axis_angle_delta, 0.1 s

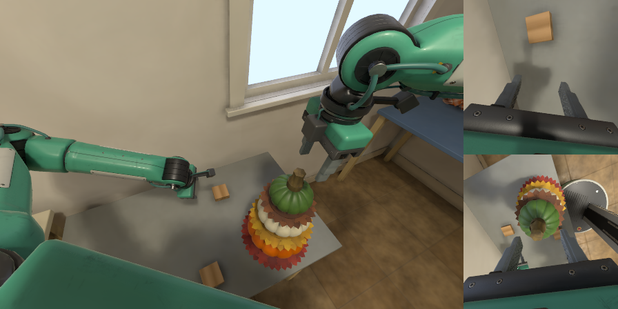R 421 -79 504, 3 2 -100, -90 -43 -3, 62. L 496 263 175, 37 1 -93, -91 -22 -36, 61. Base. Camera 134 23 792, 67 17 -72, 24 -97 0

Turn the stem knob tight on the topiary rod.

right position: -1.6 -4.9 1.2; rotation: 0.42 -0.91 0.00 2.5
left position: 0.0 -0.1 0.0; rotation: 1.00 0.02 -0.04 0.1
base: 0.0 0.0 0.0
